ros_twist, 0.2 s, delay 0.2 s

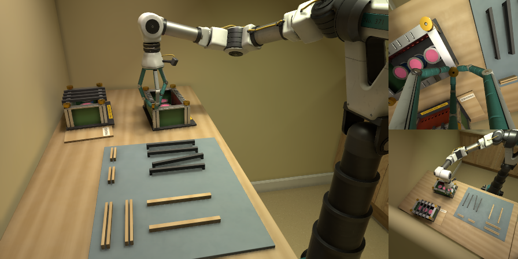R 526 -494 107, 0 0 -100, 83 55 0, 21, tips 0 -17 199, 15 9 200, -14 8 200. Base. Camera 683 558 521, -26 -86 -44, -96 28 1

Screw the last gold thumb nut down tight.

twist: {linear: {x: 0.000, y: 0.000, z: 0.000}, angular: {x: 0.00, y: 0.00, z: 0.00}}
gripper: {position: 0.025}
thumb: {thumb_x: 0.000, thumb_y: -0.014, thumb_z: 0.002}
index: {index_x: 0.010, index_y: 0.008, index_z: 0.002}
middle: {middle_x: -0.009, middle_y: 0.004, middle_z: 0.002}
cmd_vel: {linear: {x: 0.000, y: 0.000}, angular: {z: 0.00}}
